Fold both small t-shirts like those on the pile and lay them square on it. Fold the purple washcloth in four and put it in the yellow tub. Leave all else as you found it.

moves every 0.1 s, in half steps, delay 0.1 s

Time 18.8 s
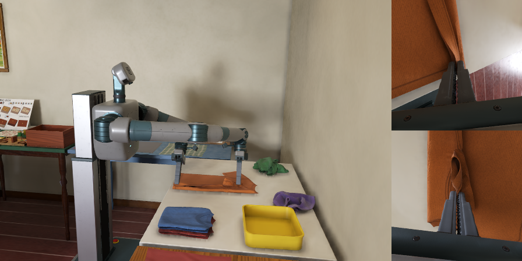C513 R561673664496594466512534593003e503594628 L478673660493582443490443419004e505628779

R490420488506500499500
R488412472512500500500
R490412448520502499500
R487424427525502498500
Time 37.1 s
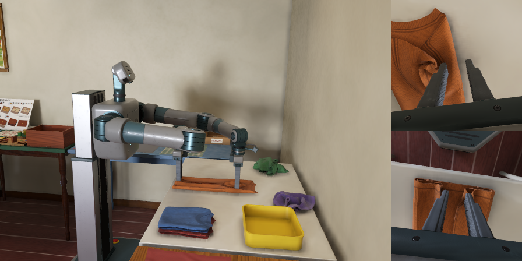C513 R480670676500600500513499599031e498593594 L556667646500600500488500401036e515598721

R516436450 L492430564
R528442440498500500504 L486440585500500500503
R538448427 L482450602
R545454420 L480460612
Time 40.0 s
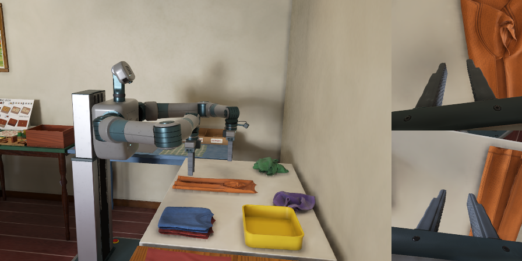C513 R497648635500600500513500599041e475579553 L552649696500600501483501401035e514589771

L520540477508538501500
L517542472508540501496
L515544468510542502500
L514544464510542502495
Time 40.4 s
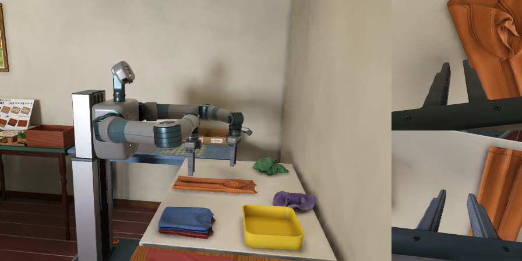C513 R497648635500600500513500599041e475579553 L556657692499600506462505408025e516592763

L510542461510542502500
L506540460508542501497
L504538462508540501500
L502534462508538501497
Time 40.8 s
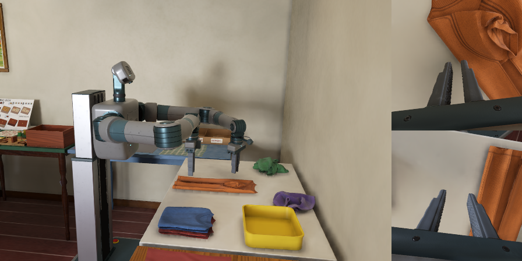C513 R497648635500600500513500599041e475579553 L558664685499599512440509421017e517595752

L500530464508536501500
L497528465506532501500e500508447
L494522463504524501500
L492514460502516500500
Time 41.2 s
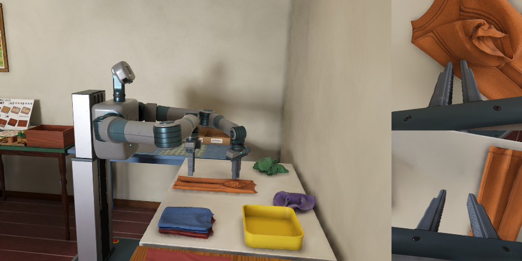C513 R497648635500600500513500599041e475579553 L558671679501599517424512436014e518598743

L489508456500510500500
L489504454500508500500
L489502454500508500500
L487502453500508500500
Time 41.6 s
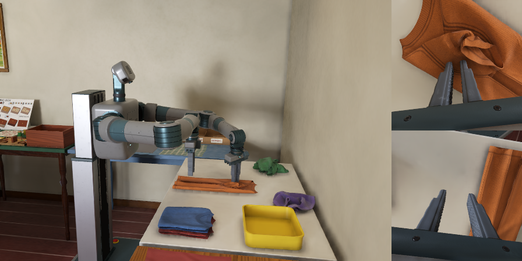C513 R497648635500600500513500599041e475579553 L557673671502598518419512443014e517598735

L487502453500508502500
L487502453498508502500
L489502454498508502500
L489502456500508500500
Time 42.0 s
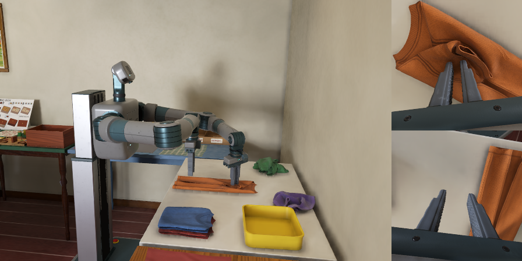C513 R497648635500600500513500599041e475579553 L555674663502598518416511447014e516599727

L489502454500508500500
L487500453500508500500
L487498453500508500500e488498447
L489492458500508502503e487494451
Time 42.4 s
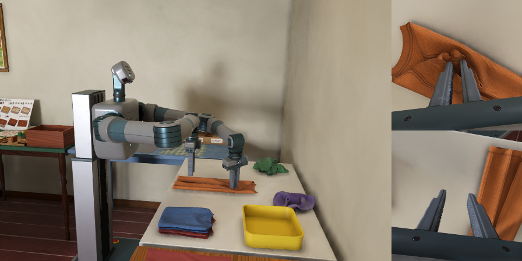C513 R497648635500600500513500599041e475579553 L554674655502598517413510451015e515600719

L490472474496514501500e497480481
L489448494489522502506e506476523
L484432524486530502500e516468576
L478430547482532501504
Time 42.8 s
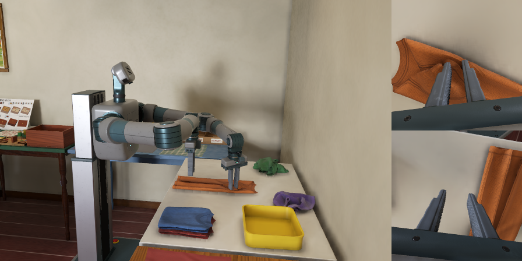C513 R497648635500600500513500599041e475579554 L552671649502599516410509458021e514597716

L471440568481534503500
L465446578481536503504
L460454585481538505500
L456462588481540505504
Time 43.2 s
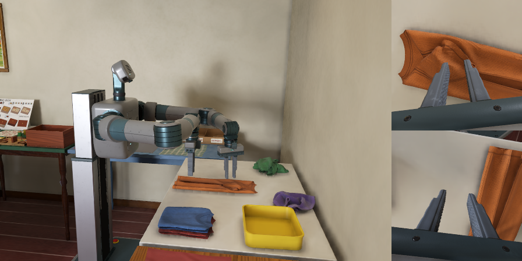C513 R497648635500600500512500599041e475578554 L548660658504600504403505476029e518593736

L452470587483538505500
L450478583483536503503
L446484572485532504500e483508609
L448488561485530504500e479508592
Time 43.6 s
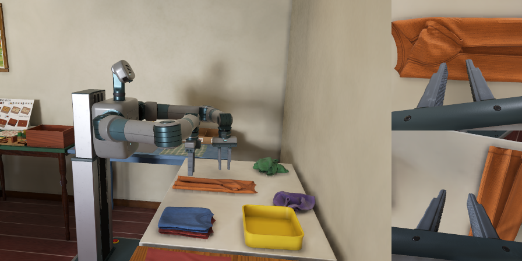C513 R497648635500600500513500599041e475578553 L540654673502600493400502499036e517593760

L461492538
L479494519495510503500
hold
hold
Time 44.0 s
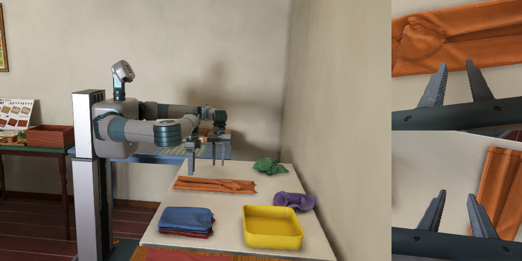C513 R497648635500600500513500599041e475578553 L534653681499599486401501512036e514594772

hold
R491498503500508500500 L489496502
R485500506502516500500 L479496503
R480502509502522502500 L469498505
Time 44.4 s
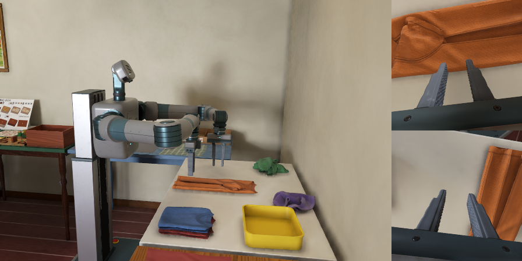C513 R497648635500600500513500599041e475578553 L533653681498599486401500512036e514594772

R478504511502526502497 L463500506
R476506512502530502500 L460500508
R475508516504534503500 L458500510
R473510518504536503500 L454500509
